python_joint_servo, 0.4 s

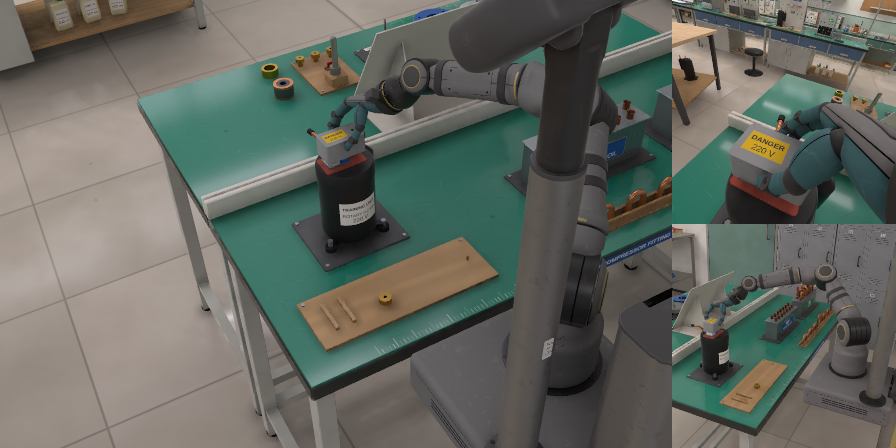R joints 49 54 68 84 -26 30 17, 625 67 237, -1 57 -82, 100 2 0, 44, tips 12 10 105, 20 67 105, 5 67 105. Torso joints 582. Base. Camera -506 585 1099, 69 -30 -66, -45 -89 -7
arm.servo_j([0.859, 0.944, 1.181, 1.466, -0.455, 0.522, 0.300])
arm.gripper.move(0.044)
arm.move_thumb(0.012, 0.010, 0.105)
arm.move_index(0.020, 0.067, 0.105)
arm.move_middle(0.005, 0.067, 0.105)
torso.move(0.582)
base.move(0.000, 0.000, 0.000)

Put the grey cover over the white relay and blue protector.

arm.servo_j([0.854, 0.960, 1.164, 1.479, -0.462, 0.495, 0.293])
arm.gripper.move(0.029)
arm.move_thumb(0.013, 0.019, 0.104)
arm.move_index(0.020, 0.062, 0.105)
arm.move_middle(0.005, 0.064, 0.104)
